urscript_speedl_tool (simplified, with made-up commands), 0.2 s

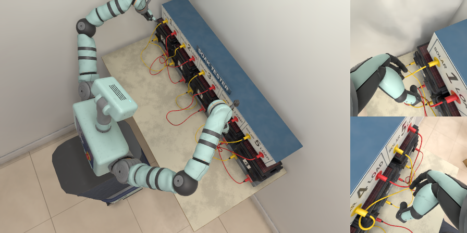R 232 967 376, 4 78 62, 32 58 -75, 23, tips 13 15 91, 13 64 92, 5 36 61. L -93 966 958, 63 76 -18, 49 -56 -66, 22, tips 13 -15 91, 13 -64 91, 6 -36 62. Base. Camera 1265, 2 93 38, 100 -2 0

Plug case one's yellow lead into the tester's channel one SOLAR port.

right: speedl(in_tool([-0.203, 0.019, -0.150, -0.01, 0.00, 0.01]), a=5)
right: rq_move(183)
right: set_thumb([0.000, 0.000, 0.000])
right: set_index([0.000, 0.000, 0.000])
right: set_middle([0.000, 0.000, 0.000])
left: speedl(in_tool([-0.202, 0.039, -0.140, 0.00, 0.00, 0.00]), a=5)
left: rq_move(184)
left: set_thumb([0.000, 0.000, 0.000])
left: set_index([0.000, 0.000, 0.000])
left: set_middle([0.000, 0.000, 0.000])
set_base([0.000, 0.000, 0.00])
